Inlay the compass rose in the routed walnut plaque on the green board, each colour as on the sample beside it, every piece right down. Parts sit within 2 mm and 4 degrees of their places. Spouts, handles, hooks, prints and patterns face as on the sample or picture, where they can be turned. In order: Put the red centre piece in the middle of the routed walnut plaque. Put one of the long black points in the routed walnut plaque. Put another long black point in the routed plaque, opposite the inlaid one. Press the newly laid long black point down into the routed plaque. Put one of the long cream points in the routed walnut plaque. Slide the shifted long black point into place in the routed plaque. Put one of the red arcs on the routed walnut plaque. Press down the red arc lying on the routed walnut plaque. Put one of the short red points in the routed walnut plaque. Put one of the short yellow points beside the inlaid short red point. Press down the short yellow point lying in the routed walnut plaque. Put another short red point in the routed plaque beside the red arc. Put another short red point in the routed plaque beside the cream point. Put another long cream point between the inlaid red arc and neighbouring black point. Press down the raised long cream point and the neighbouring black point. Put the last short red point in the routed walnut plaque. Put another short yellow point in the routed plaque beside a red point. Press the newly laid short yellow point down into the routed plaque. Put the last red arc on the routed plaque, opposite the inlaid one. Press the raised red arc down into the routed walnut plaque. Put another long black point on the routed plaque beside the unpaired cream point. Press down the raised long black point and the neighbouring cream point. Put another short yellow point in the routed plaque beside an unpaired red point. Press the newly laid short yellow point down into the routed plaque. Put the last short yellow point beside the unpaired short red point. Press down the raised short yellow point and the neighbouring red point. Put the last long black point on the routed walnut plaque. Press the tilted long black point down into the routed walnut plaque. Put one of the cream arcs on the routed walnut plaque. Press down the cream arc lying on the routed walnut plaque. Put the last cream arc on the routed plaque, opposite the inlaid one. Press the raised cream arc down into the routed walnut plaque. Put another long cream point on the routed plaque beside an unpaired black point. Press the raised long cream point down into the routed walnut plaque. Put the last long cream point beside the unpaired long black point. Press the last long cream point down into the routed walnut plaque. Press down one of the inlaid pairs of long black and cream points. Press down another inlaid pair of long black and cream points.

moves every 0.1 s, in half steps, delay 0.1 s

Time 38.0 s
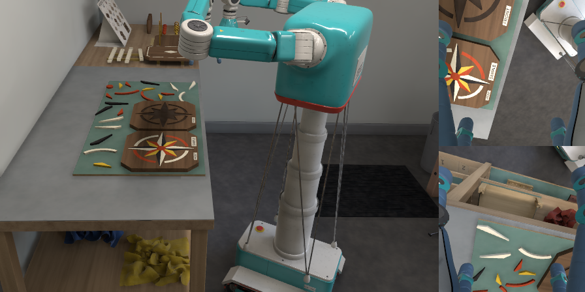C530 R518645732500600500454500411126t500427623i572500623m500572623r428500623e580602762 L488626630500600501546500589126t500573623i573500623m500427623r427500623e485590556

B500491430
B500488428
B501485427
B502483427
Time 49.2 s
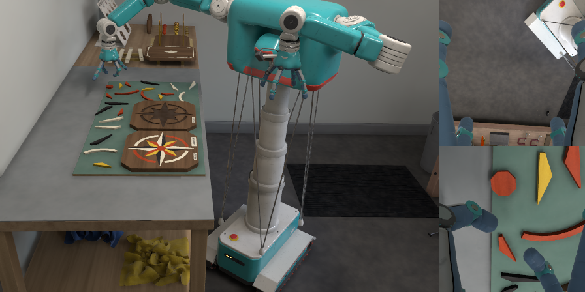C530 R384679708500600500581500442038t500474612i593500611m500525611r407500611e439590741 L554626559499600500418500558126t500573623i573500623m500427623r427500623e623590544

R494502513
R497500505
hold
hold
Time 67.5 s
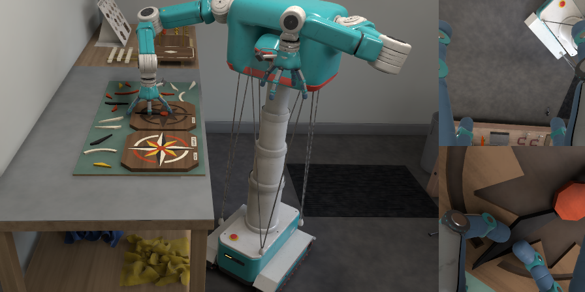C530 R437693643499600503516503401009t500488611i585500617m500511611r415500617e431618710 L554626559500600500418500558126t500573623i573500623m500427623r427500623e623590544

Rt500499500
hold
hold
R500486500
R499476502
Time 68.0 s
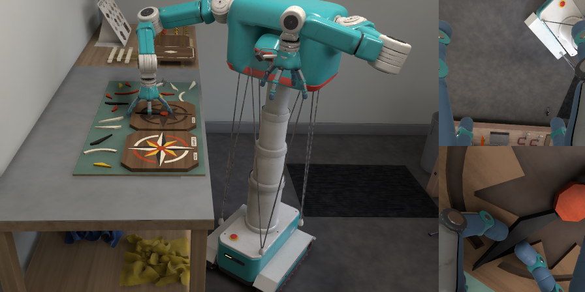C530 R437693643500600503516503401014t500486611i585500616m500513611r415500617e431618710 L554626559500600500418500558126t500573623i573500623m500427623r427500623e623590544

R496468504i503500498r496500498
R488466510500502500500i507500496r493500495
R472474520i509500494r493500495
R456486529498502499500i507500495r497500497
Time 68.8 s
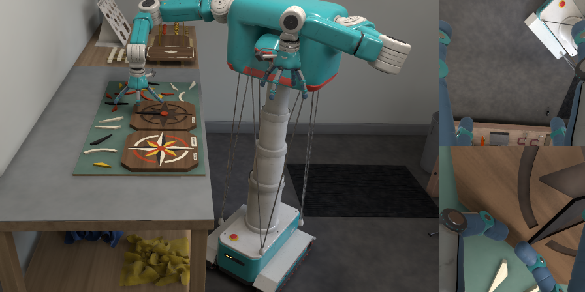C530 R423686652499600502513502401014t500486611i593500612m500513611r407500611e431610719 L554626559500600500418500558126t500573623i573500623m500427623r427500623e623590544

R427498548499504502500
R429498547499504502500
R436502542i502500498
R448508537499502502500i502500498
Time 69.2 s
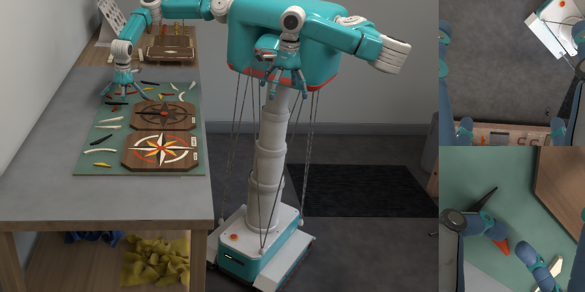C530 R407686662498600501510501401014t500486611i592500612m500513611r404500608e432607724 L554626559500600500418500558126t500573623i573500623m500427623r427500623e623590544

R460516527i502500498
R472522520499502502500e501506498
R485522513
R493514505i504500497
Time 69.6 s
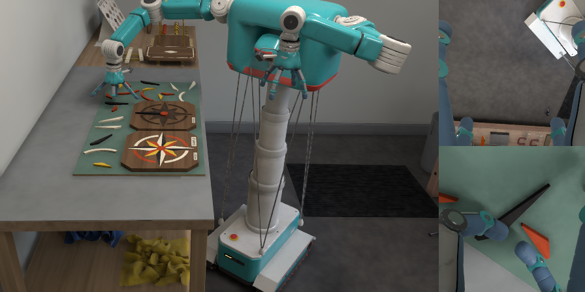C530 R397690668498600500509500400014t500486611i590500614m500513611r404500608e432608725 L553626559500600500418500558126t500573623i573500623m500427623r427500623e623590544

R498508504
hold
R502498501i503500497
Ri503500497
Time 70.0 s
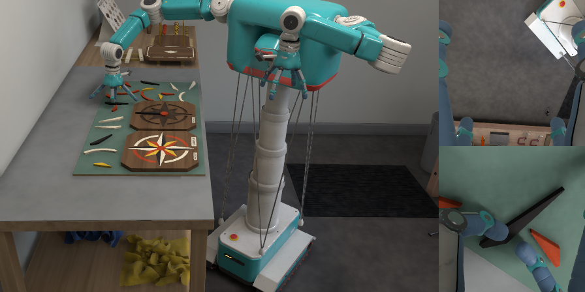C530 R396693669498600500509500400014t500486611i593500611m500513611r404500608e432609724 L554626559500600500418500558126t500573623i573500623m500427623r427500623e623590544

R502498501i503500497
R502504501i502500498
R504512502500502500500
R502514501
R502510501i502500498
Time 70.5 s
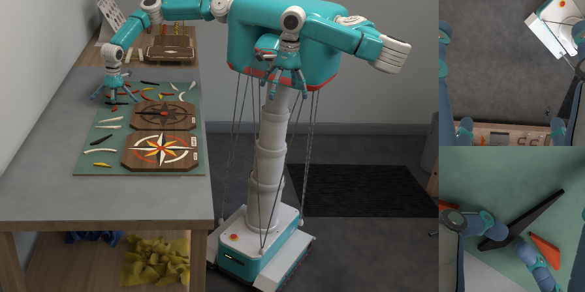C530 R396694669498600500508500400014t500486611i592500612m500513611r404500608e432610724 L554626559500600500418500558126t500573623i573500623m500427623r427500623e623590544

R502504501i504500496
hold
hold
Rt500504500m500496500
Rt500505500m500495500
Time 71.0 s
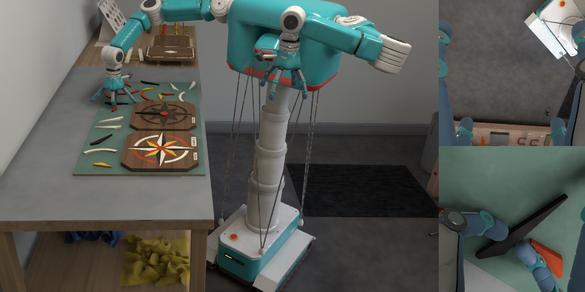C530 R396696669498600500508500400014t500486611i592500612m500513611r404500608e432611724 L554626559500600500418500558126t500573623i573500623m500427623r427500623e623590544

Rm500495500
Rt500501500m500497500
Rt500502498i503500497m500496497r501500501
Ri501500499r503500503
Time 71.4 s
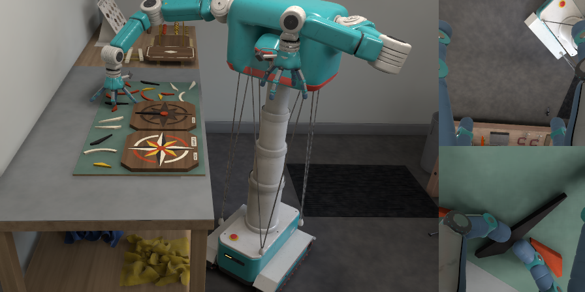C530 R396696669497600500508500400009t500489612i592500612m500511612r404500608e432611724 L554626559500600500418500558126t500573623i573500623m500427623r427500623e623590544

Rt500504497i499500500m500495496r504500504
Rt500504498m500495497r505500504
hold
Ri501500499
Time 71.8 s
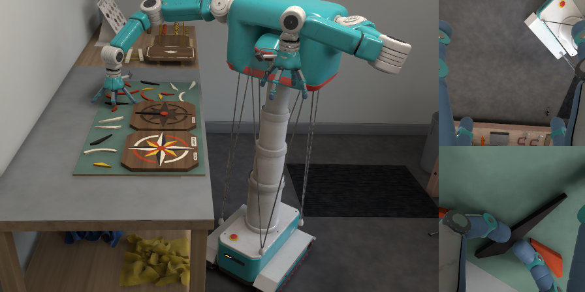C530 R396696669498600500508500400009t500489611i589500615m500511612r409500613e432611724 L554626559500600500418500558126t500573623i573500623m500427623r427500623e623590544

hold
hold
R499488502
R502476501
R508468497
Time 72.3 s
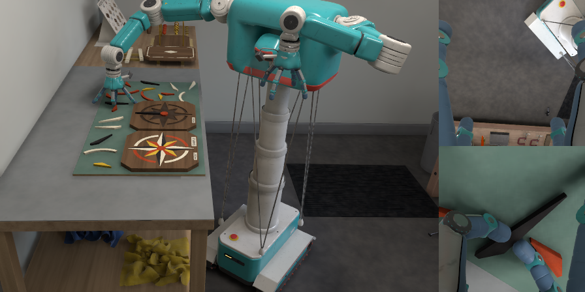C530 R396695669498600500508500400008t500489612i588500616m500511612r412500616e432611724 L554626559500600500418500558126t500573623i573500623m500427623r427500623e623590544

R518464496
R535466488500498500500
R555470480
R573482474500498500500
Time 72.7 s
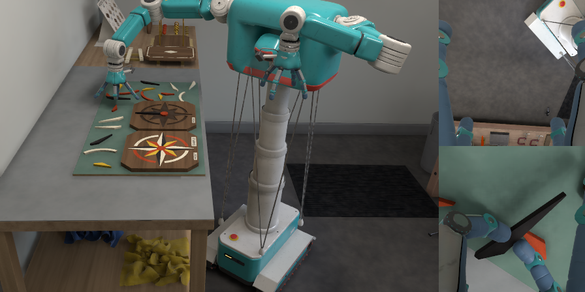C530 R400688667497600500508500400008t500489612i587500616m500511612r412500616e433606726 L554626559500600500418500558126t500573623i573500623m500427623r427500623e623590544

R585492469
R590498467499496497500
R590498467
R590498467501498498500
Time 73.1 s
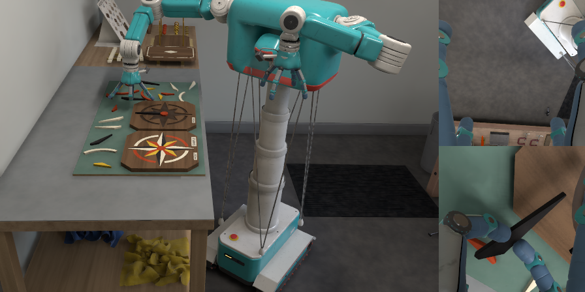C530 R418686660498600500510500401008t500489612i587500616m500511612r412500616e432606726 L554626559500600500418500558126t500573623i573500623m500427623r427500623e623590544

R590498467501498498500e494514472
R590496467500496500500e494516468
R590496467500496500500e496530462
R590498467
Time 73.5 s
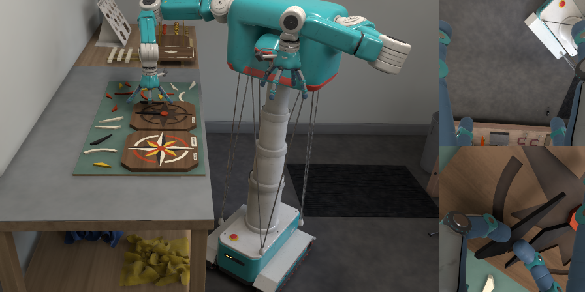C530 R438686653498600500513501401008t500489612i587500616m500511612r412500616e431609721 L554626559500600500418500558126t500573623i573500623m500427623r427500623e623590544

R588498468499498497500
R580496471501496498500
R568498476
R552502481
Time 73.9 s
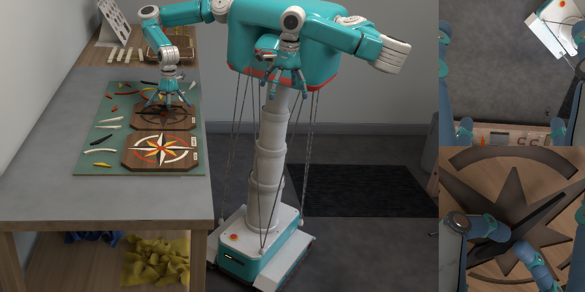C530 R457686646498600501515501401008t500489612i587500616m500511612r412500616e431617711 L554626559500600500418500558126t500573623i573500623m500427623r427500623e623590544

R536506487498498499500
R521510493
R512514499
hold
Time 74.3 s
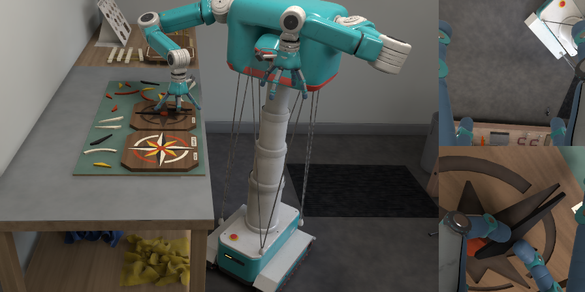C530 R466688643499600500516500401008t500489612i587500616m500511612r412500616e432622705 L554626559500600500418500558126t500573623i573500623m500427623r427500623e623590544

R502500501
R500498500
hold
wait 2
R502502501503500499500
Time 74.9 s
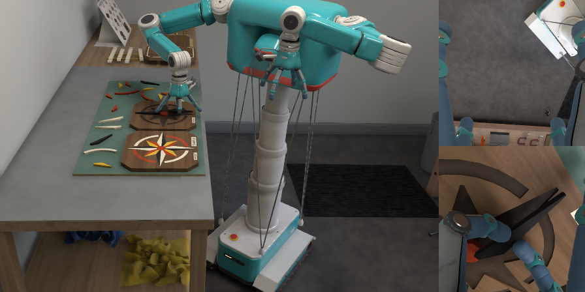C530 R466689643499600500516500401008t500489612i587500616m500511612r412500615e433623705 L554626559500600500418500558126t500573623i573500623m500427623r427500623e623590544

R502506501504500496500
R502508501
R502506501
R501504503
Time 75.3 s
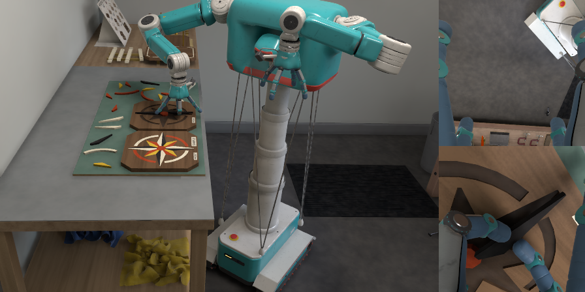C530 R466691643501600502516502401008t500489612i587500616m500511612r412500615e433624705 L553626559500600500418500558126t500573623i573500623m500427623r427500623e623590544

hold
R499498502
R497498501
hold
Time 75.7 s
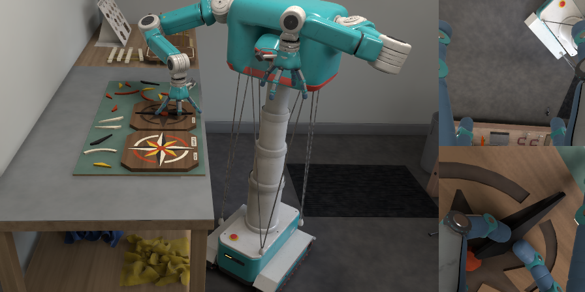C530 R466692643501600502516502401008t500489612i587500616m500511612r412500615e433624705 L554626559500600500418500558126t500573623i573500623m500427623r427500623e623590544

hold
R500498500
hold
R502502501
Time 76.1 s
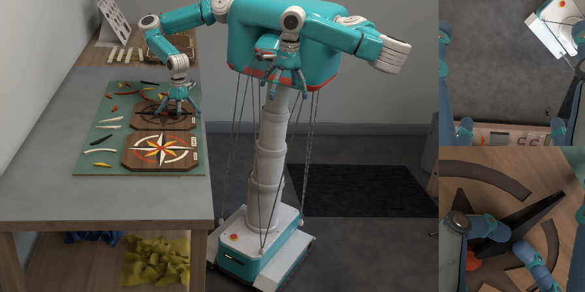C530 R466692643501600502516502401008t500489612i587500616m500511612r412500615e433624705 L554626559500600500418500558126t500573623i573500623m500427623r427500623e623590544

R502506501499500502500
R501504503
hold
hold
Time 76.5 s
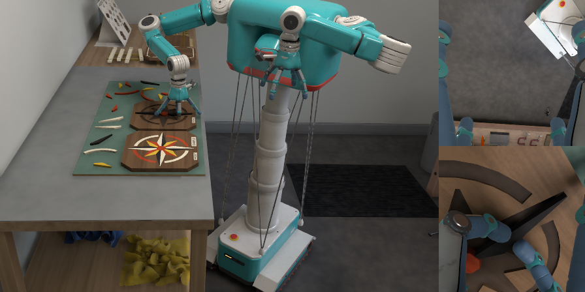C530 R466693643500600502516502401008t500489611i587500616m500511612r412500615e433625705 L554626559500600500418500558126t500573623i573500623m500427623r427500623e623590544

Rt500502498i502500498m500496497r499500499
Rt500501499i501500499m500498499
Rt500499500i501500500m500501500r499500500
Rt500497500i501500499m500502500r499500499
Rt500496500m500504500
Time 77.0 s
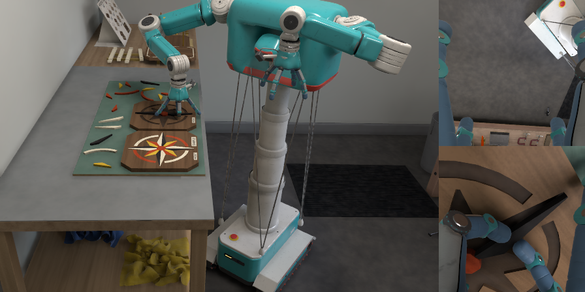C530 R466693643500600502516502401009t500489611i585500617m500511612r413500616e433625705 L554626559500600500418500558126t500573623i573500623m500427623r427500623e623590544

Rm500503500
hold
R500498500i505500496r496500497
Ri507500495r494500495
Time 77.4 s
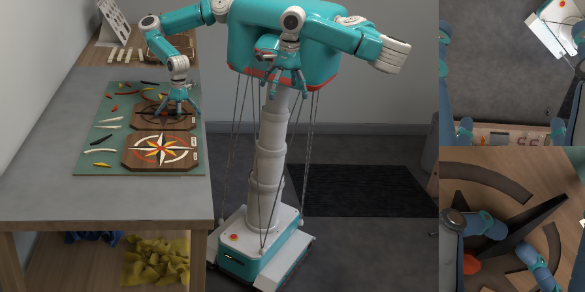C530 R466693643500600502516502401016t500485611i587500616m500515612r412500615e433625705 L554626559500600500418500558126t500573623i573500623m500427623r427500623e623590544

Ri507500494r494500495
R502498501
hold
Ri502500498
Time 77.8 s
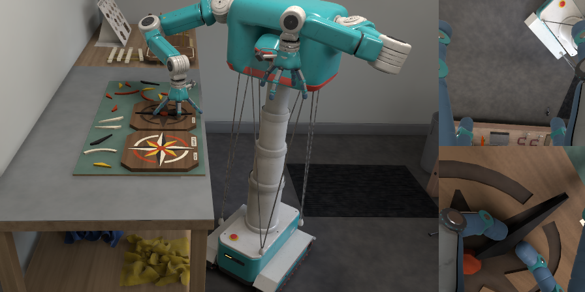C530 R466693643500600502516502401016t500485611i592500612m500515612r406500610e433625705 L554626559500600500418500558126t500573623i573500623m500427623r427500623e623590544

R502496501t500496500m500504499
R502490501t500495500i502500498m500507499r499500499
R497480501499500502500m500505500
R480472499498500513500r498500499
R464470496496500525500
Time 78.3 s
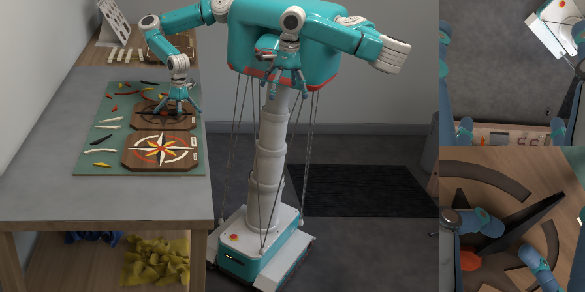C530 R466692643500600502516502401025t500481611i590500614m500519611r405500609e433624705 L554626559500600500418500558126t500573623i573500623m500427623r427500623e623590544

R458470495496500531500i504500497
R458470495495500533500
R460470496494500535500
R464472496494500535500i503500497
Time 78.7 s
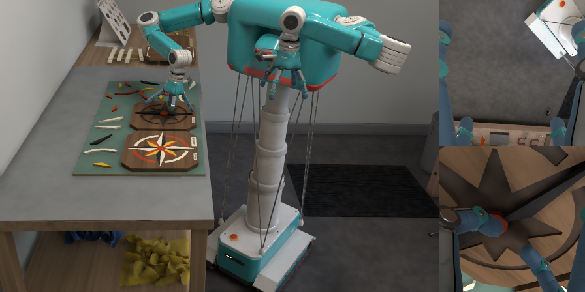C530 R456685641478598498515502401026t500480611i591500613m500520611r403500608e432621704 L554626559500600500418500558126t500573623i573500623m500427623r427500623e623590544

R469472496494500535500i503500497
R474474498494500535500i503500497
R480474499494500535500i502500498
R487476498494500535500
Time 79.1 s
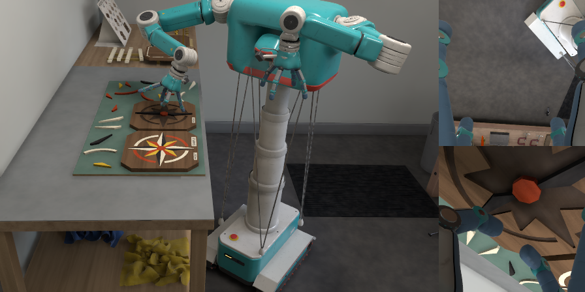C530 R448679640453588494515501401026t500480611i592500612m500520611r404500608e432619701 L554626559500600500418500558126t500573623i573500623m500427623r427500623e623590544

R494482499496500531500
R499490502496500527500i504500496
R502500501
R502506501500500504500
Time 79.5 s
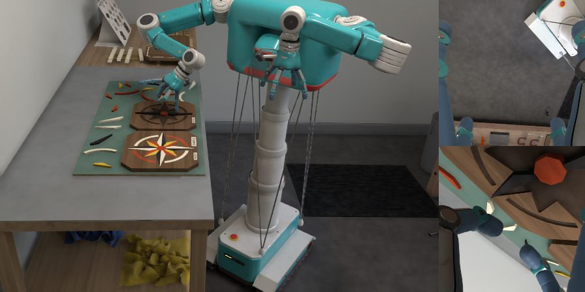C530 R446676640434574490515500401026t500480611i591500613m500520611r404500608e433622697 L554626559500600500418500558126t500573623i573500623m500427623r427500623e623590544

R499506502
R499506502499500502500i505500496
R499508502i505500495
R497510501501500503500i505500495
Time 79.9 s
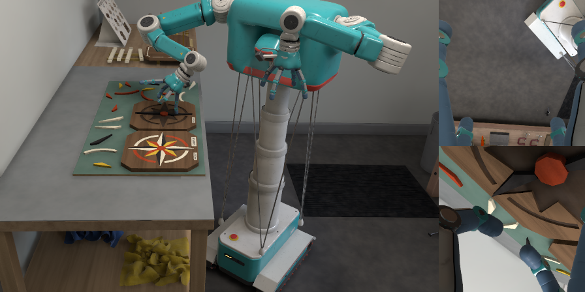C530 R446676639432573490515500401026t500480611i592500612m500520611r404500608e433623696 L554626559499600500418500558126t500573623i573500623m500427623r427500623e623590544

Ri505500495
R499510502i505500495
hold
Ri506500494
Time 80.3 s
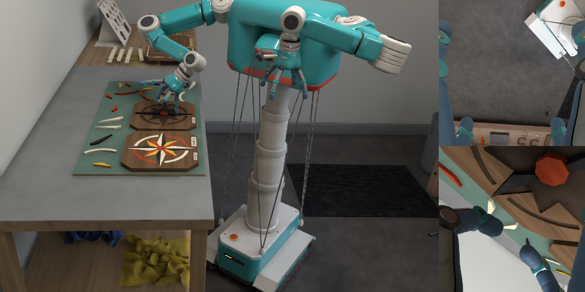C530 R446677639433573490515500401026t500480611i593500611m500520611r404500608e433623696 L554626559499600500418500558126t500573623i573500623m500427623r427500623e623590544

R501508503
R503502504i506500493
R504496504500500500500i507500493
R504492502503500486500i507500492e492478507
R497490501503500472500t500504500i504500496m500495500e491470522
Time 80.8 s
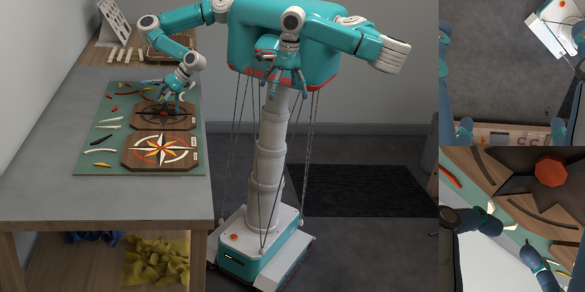C530 R446677640435575490515500401026t500480611i595500609m500520611r404500608e433623697 L553626559500600500418500558126t500573623i573500623m500427623r427500623e623590544

R489488499504498466500t500505500i501500499e489464535
R479490498506496465500m500495500
R459496493506492465500t500502499i500500499m500496498
R439508487505488467500t500506496i499500501m500489493r503500503
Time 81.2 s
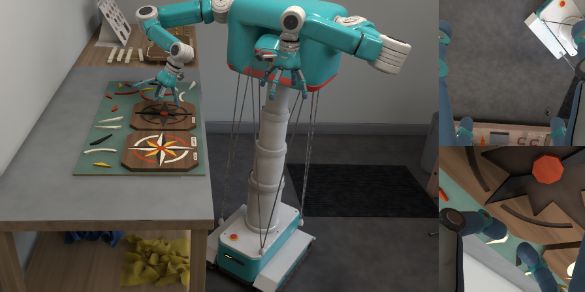C530 R443675639456590493518501402017t500485611i595500610m500515611r404500608e430615703 L554626559500600500418500558126t500573623i573500623m500427623r427500623e623590544

R419516484506484470500t500501499i501500499m500496498r501500500
R403518480506480470500t500505497i500500499m500492495r503500502
R396520479508478470500t500498503i503500497m500505504r499500499
R398522480509478473500t500498502r498500498
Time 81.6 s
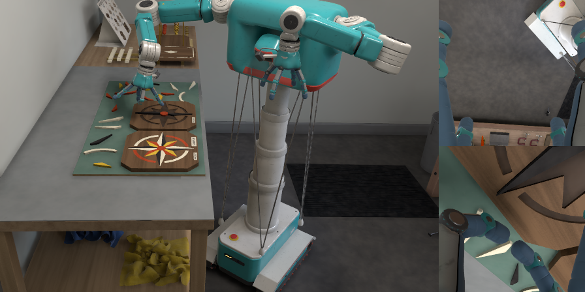C530 R424679635480598494530500405006t500489608i593500612m500508607r408500612e430609708 L554626559499600500418500558126t500573623i573500623m500427623r427500623e623590544

R411526482509482473500i502500498m500506504r498500498
R423530484512484472500t500499501i502500498r497500497
R441536488512488477500
R459536493508492484500i504500496r494500495
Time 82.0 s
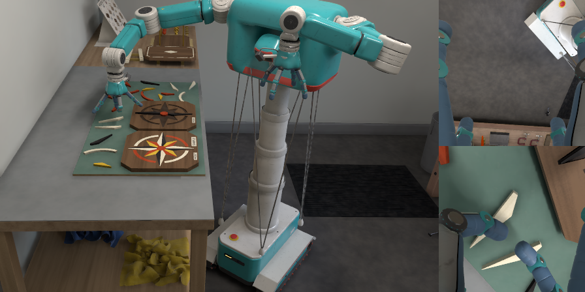C530 R406686630503600501543500409014t500486611i592500612m500514611r408500612e430614697 L553626559499600500418500558126t500573623i573500623m500427623r427500623e623590544

R474528498504494493500
R487518503r497500497
R496510504r498500498
hold
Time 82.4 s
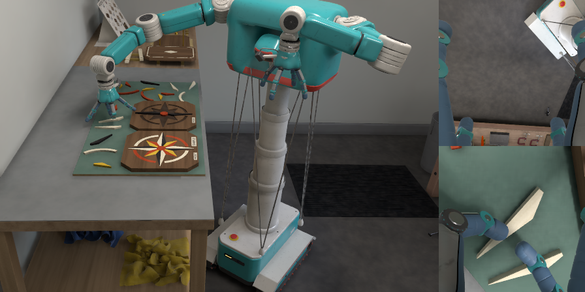C530 R402692630508600504546500411014t500486611i592500612m500514611r405500610e433619688 L554626559500600500418500558126t500573623i573500623m500427623r427500623e623590544

Rr498500498
Rr497500497
hold
R499504502
R499512502r498500498
R502514501
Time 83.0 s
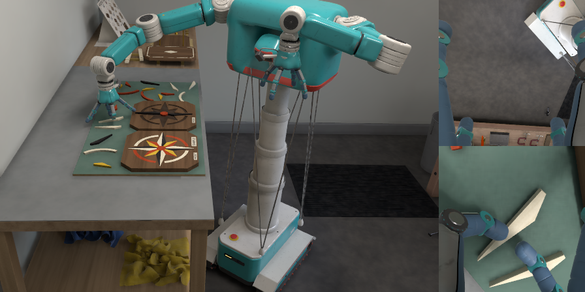C530 R402693630508600504545500411014t500486611i592500612m500514611r406500610e433619687 L554626559500600500418500558126t500573623i573500623m500427623r427500623e623590544

R502510501
R501504503i505500496
Ri504500496
R502500501i504500496
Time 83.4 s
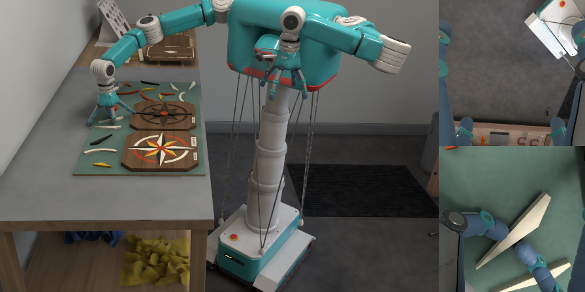C530 R402696630508600504545500411014t500486611i593500611m500514611r406500611e434621686 L554626559500600500418500558126t500573623i573500623m500427623r427500623e623590544

Rt500504500i503500497m500497500
Rt500505500i502500498m500495500
Rt500505500m500495500
Rt500505500m500495500
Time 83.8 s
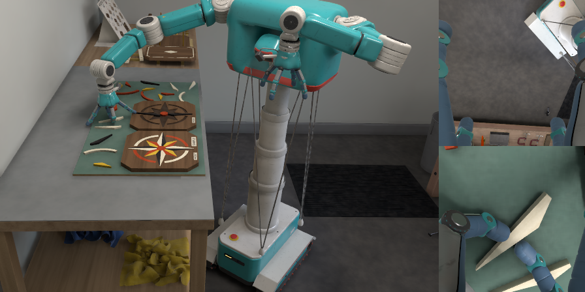C530 R402696630508600504545500411010t500489611i594500610m500512611r406500611e434621686 L554626559500600500418500558126t500573623i573500623m500427623r427500623e623590544

Rt500501498m500498498
Rt500502497i499500500m500496496r500500499
Ri498500501r501500501
Rt500504498i497500502m500495497r502500502
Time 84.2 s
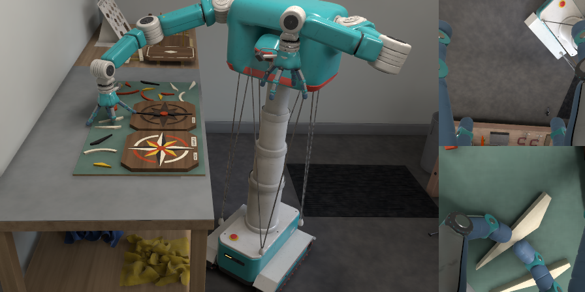C530 R402696630508600504545500411008t500490611i594500611m500511612r407500611e434621686 L554626559500600500418500558126t500573623i573500623m500427623r427500623e623590544

Ri497500502
hold
hold
R499488502i498500502r501500501
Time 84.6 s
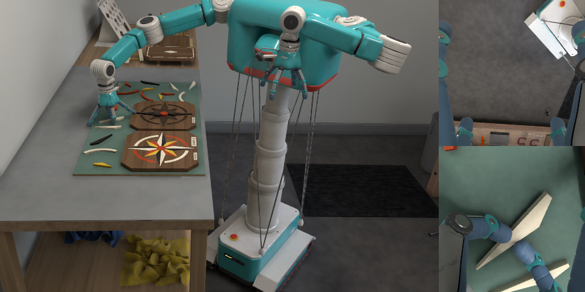C530 R402696630509600504546500411007t500491612i592500612m500511612r409500613e434621686 L554626559499600500418500558126t500573623i573500623m500427623r427500623e623590544

R499478502
R505468503499504502500
R515462505499508502500
R531464509501512503500
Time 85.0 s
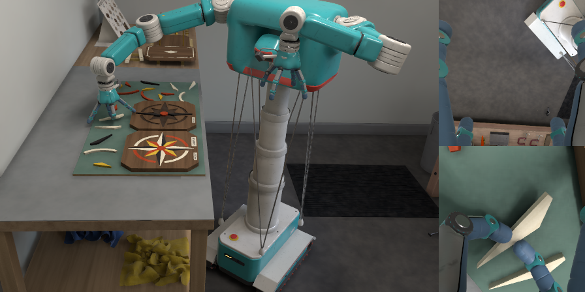C530 R402692630508600504544500410007t500491612i590500614m500511612r409500613e433619688 L553626559500600500418500558126t500573623i573500623m500427623r427500623e623590544

R547470514502518501500
R562482520502526501500e491478545
R572492522502530501500e494484544
R576496522503532499500
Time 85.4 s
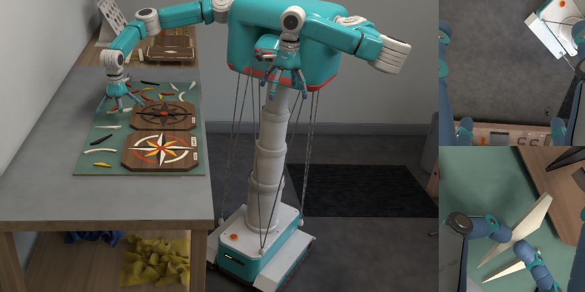C530 R412686633507600504532501405007t500491612i590500614m500511612r409500613e431614697 L553626559500600500418500558126t500573623i573500623m500427623r427500623e623590544

R576498522503532499500
R568498521502528501500
R559498516500524500500
R545500513501518498500
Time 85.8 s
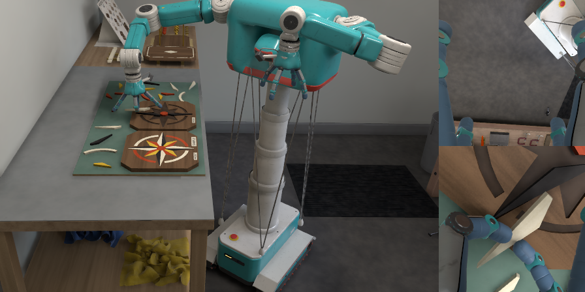C530 R428686637507600504509503400007t500491612i590500614m500511612r409500614e430613705 L554626559500600500418500558126t500573623i573500623m500427623r427500623e623590544

R530504511503512499500
R517510506502508501500
R510514503500504500500
hold
